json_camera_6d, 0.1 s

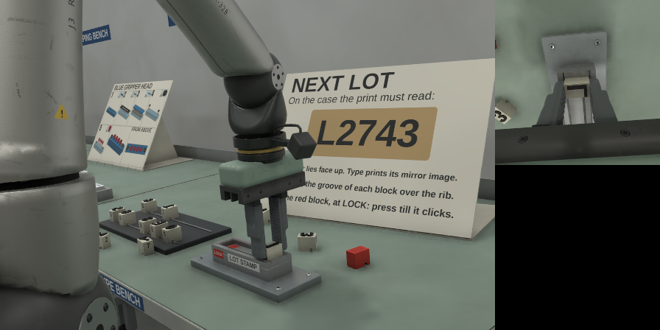R 29 108 723, 10 98 19, -77 20 -61, 27. Camera 1150, -10 -98 -19
{"arm": {"position": [0.029, 0.108, 0.723], "rotation": [0.632, 0.091, -0.769, -0.769, 0.196, -0.609], "gripper": 0.027}}

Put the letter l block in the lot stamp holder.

{"arm": {"position": [0.031, 0.109, 0.723], "rotation": [0.632, 0.089, -0.770, -0.769, 0.196, -0.609], "gripper": 0.044}}
